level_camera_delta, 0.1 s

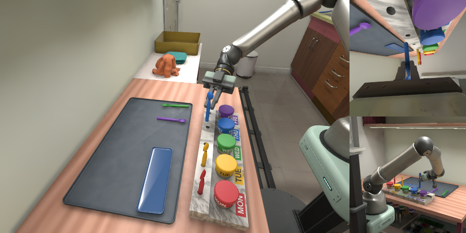R 124 355 500, -41 50 -77, 87 -3 -49, 11. Base. Camera 491, 0 63 77, 100 -1 0

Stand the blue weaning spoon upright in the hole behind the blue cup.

R506511494498498504497
